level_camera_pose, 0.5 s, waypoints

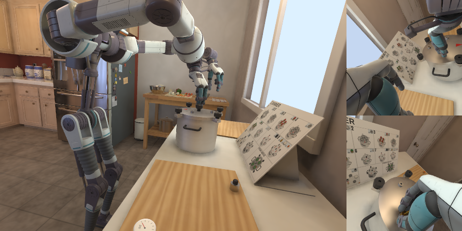R 150 138 898, -2 100 4, 17 4 -98, 11, tips 24 43 153, 33 71 154, 9 76 155. L 276 63 1115, -1 100 0, -45 0 89, 37, tips 21 -19 154, 21 -97 155, 9 -55 93. Base. Camera 1213, 2 24 97, 100 -8 0
R537535475498600504517504402011t500500500i500500500m500500500 L569516529499600500455500589037t500500500i500500500m500500500 B500500500

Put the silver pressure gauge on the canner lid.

R536522471498600504524505403047t498481501i501521500m500517499 L569516529499600500455500589036
